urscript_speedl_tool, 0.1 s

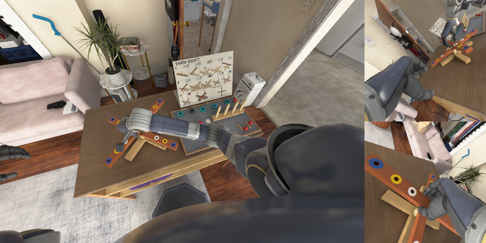R -246 531 282, -1 99 11, -91 -6 41, 28, tips 16 25 124, 21 68 125, 4 68 125, -12 68 122, -28 64 109. L -557 426 107, 21 91 35, -48 41 -78, 56, tips 15 -11 125, 21 -82 126, 4 -82 125, -13 -83 122, -27 -84 109. Base. Head -19 56. Camera 670, 0 83 56, 100 0 0

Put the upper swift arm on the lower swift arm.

speedl(in_tool([0.000, 0.004, 0.014, 0.02, 0.01, -0.09]), a=5) # right
rq_move(220) # right
set_thumb([0.000, 0.000, 0.000]) # right
set_index([0.000, 0.000, 0.000]) # right
set_middle([0.000, 0.000, 0.000]) # right
set_ring([0.000, 0.000, 0.000]) # right
set_little([0.000, 0.000, 0.000]) # right
speedl(in_tool([0.003, -0.003, -0.001, 0.00, 0.00, 0.00]), a=5) # left
rq_move(106) # left
set_thumb([0.000, 0.000, 0.000]) # left
set_index([0.000, 0.000, 0.000]) # left
set_middle([0.000, 0.000, 0.000]) # left
set_ring([0.000, 0.000, 0.000]) # left
set_little([0.000, 0.000, 0.000]) # left
set_base([0.000, 0.000, 0.00])
set_head([0.00, 0.00])
